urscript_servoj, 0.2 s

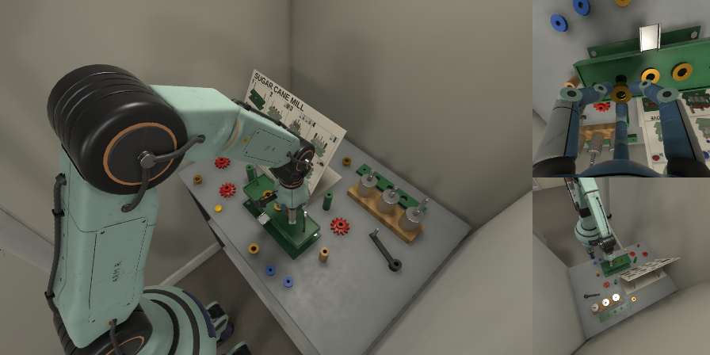R joints -3 22 114 -1 40 -46, 440 23 979, -1 -1 -100, 64 77 -1, 25, tips 0 -21 145, 18 10 146, -17 10 145. Torso joints 311. Base. Camera 193 -245 1659, 32 48 -82, 77 -63 -7
servoj([-0.0575, 0.3872, 1.9817, -0.0238, 0.6896, -0.7977])
rq_move(210)
set_thumb([0.000, -0.021, 0.145])
set_index([0.018, 0.010, 0.146])
set_middle([-0.017, 0.010, 0.145])
set_torso([0.311])
set_base([0.000, 0.000, 0.0000])

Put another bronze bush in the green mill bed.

servoj([-0.0561, 0.4079, 1.9907, -0.0217, 0.6553, -0.8004])
rq_move(237)
set_thumb([0.000, -0.006, 0.138])
set_index([-0.002, -0.002, 0.134])
set_middle([0.001, -0.001, 0.134])
